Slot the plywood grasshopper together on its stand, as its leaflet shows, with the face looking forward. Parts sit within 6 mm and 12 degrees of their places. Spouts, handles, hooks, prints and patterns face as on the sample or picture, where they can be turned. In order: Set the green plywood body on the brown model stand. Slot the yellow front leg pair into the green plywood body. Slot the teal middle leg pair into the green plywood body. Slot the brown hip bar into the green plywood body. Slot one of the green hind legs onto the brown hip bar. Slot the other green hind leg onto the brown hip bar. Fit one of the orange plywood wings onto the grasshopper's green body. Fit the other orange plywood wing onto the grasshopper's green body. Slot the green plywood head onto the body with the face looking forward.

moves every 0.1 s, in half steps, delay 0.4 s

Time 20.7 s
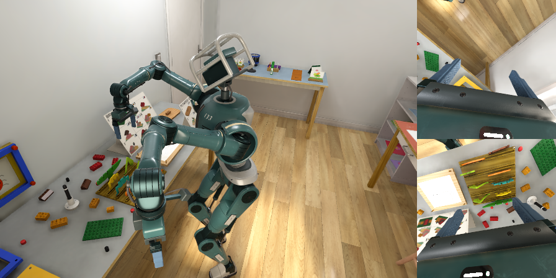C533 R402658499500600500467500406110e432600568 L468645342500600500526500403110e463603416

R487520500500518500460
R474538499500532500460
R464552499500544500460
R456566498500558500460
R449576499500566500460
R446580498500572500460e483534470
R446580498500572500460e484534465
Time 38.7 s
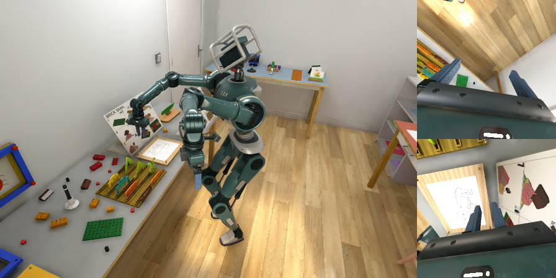C533 R398706566500600501404500527024e444632623 L489645408500600500526500403110e484603482

hold
B501502500
B504506500
B508512500
B512517500
B515522500
B517526500
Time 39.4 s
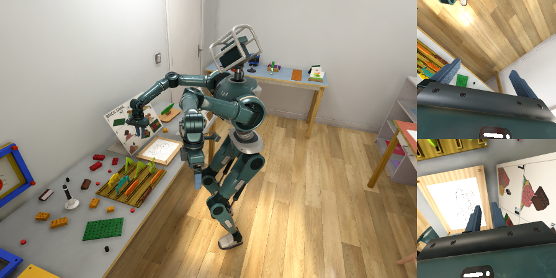C533 R398706565500600500404500527024e444632622 L489645408500600499526500403110e484603482

B520530501
B522533501
B524535500
B525536500
B526538500
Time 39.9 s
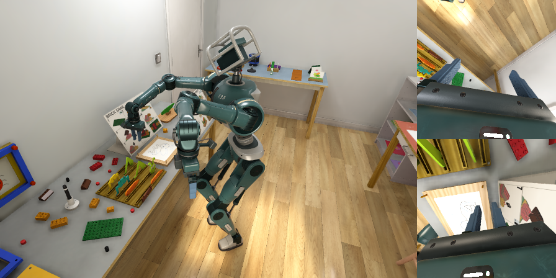C533 R394706553500600500404500527024e440632611 L485645396500600499526500403110e480603471

B526539500
B526539500
B525538501
B524536501
B523534500
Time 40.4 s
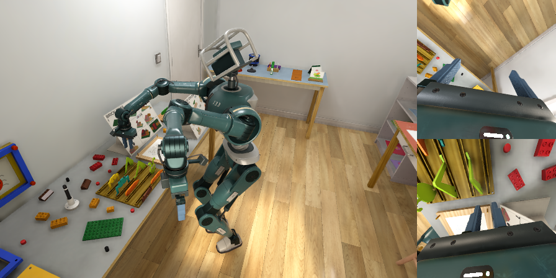C533 R386707531500600500404500527024e433632590 L478645374500600500526500403110e473603450

B521531500
B519528500
B516524500
B513520500
B510515500
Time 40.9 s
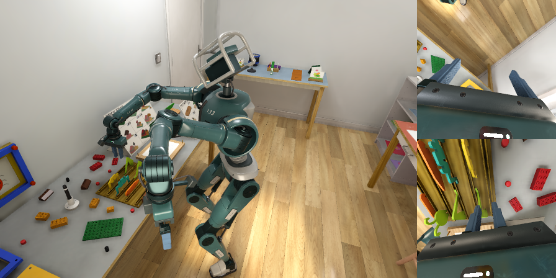C533 R379707509500600500404500527024e425632568 L471645352500600500526500403110e466603428

B507511500
B504505500
hold
hold
hold
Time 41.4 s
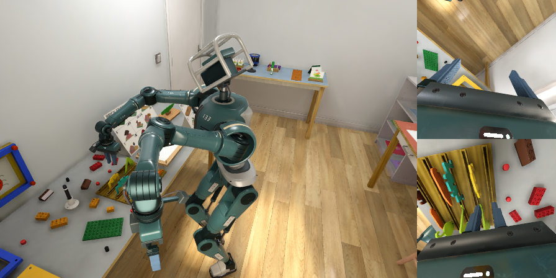C533 R375707497500600501404500526024e421632554 L466645340500600500526500403110e461603414

hold
hold
hold
hold
R501504492
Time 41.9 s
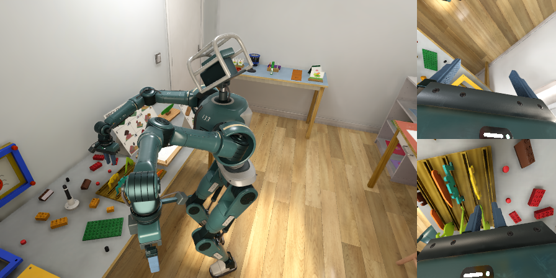C533 R375707496500600500404500526024e420632553 L466645339500600500526500403110e461603413

R504508482
R509514468
R512520459
R512530459
R509538466
R506542478
R502540489
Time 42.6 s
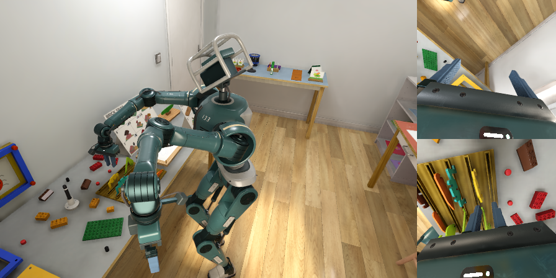C533 R375708492500600500404500526024e420633550 L466645339500600500526500403110e460603413

R500534497
R500524500
R500516500
R500510500
R500504500
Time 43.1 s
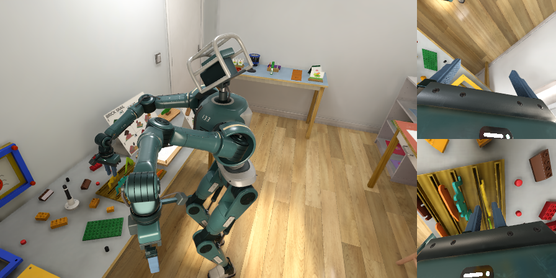C533 R378717485500600500404500526024e420639542 L466645339500600500526500403110e460603413

hold
R500500500500500500476
hold
hold
hold
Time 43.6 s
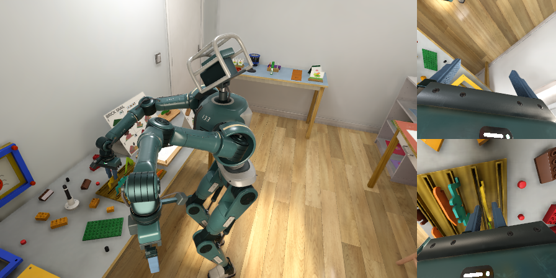C533 R378721485500600500404500526024e421641541 L466645339500600500526500403110e460603413

hold
hold
hold
hold
R500494500
